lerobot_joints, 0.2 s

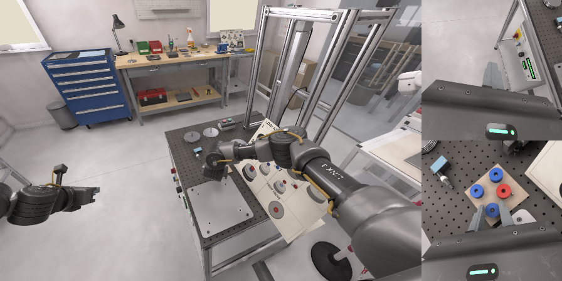R joints 75 13 -108 77 -59 -49 -11, 654 -155 818, 61 -20 -77, -31 -95 0, 30. L joints 35 53 -32 119 -69 -42 -74, 558 329 942, 65 -16 -74, -24 -97 0, 0. Torso joints 772. Base. Camera 133 -17 1477, 74 -16 -65, -21 -98 0
{"right_j1.pos": 75.1, "right_j2.pos": 12.6, "right_j3.pos": -108.0, "right_j4.pos": 77.0, "right_j5.pos": -59.1, "right_j6.pos": -48.9, "right_j7.pos": -10.8, "right_grip.pos": 28, "left_j1.pos": 35.2, "left_j2.pos": 53.0, "left_j3.pos": -31.7, "left_j4.pos": 118.5, "left_j5.pos": -69.3, "left_j6.pos": -42.3, "left_j7.pos": -74.2, "left_grip.pos": 0, "t1.pos": 771.8, "forward.pos": 0.0, "left.pos": 0.0, "turn_left.pos": 0.0}

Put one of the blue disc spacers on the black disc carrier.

{"right_j1.pos": 76.4, "right_j2.pos": 13.7, "right_j3.pos": -107.1, "right_j4.pos": 79.4, "right_j5.pos": -61.3, "right_j6.pos": -48.9, "right_j7.pos": -9.8, "right_grip.pos": 17, "left_j1.pos": 35.3, "left_j2.pos": 53.0, "left_j3.pos": -31.7, "left_j4.pos": 118.6, "left_j5.pos": -69.4, "left_j6.pos": -42.3, "left_j7.pos": -74.2, "left_grip.pos": 0, "t1.pos": 771.9, "forward.pos": 0.0, "left.pos": 0.0, "turn_left.pos": 0.0}
